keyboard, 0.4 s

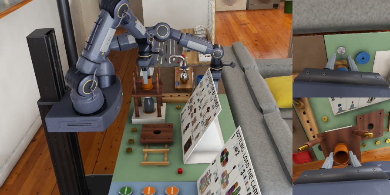R -48 716 1576, 0 100 0, -21 0 -98, 47. L 332 865 1710, -1 100 0, -21 0 -98, 35. Base. Camera 933, -3 46 89, 100 7 0

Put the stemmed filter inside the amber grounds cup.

R> f4 s1 x10 L> d1 f6
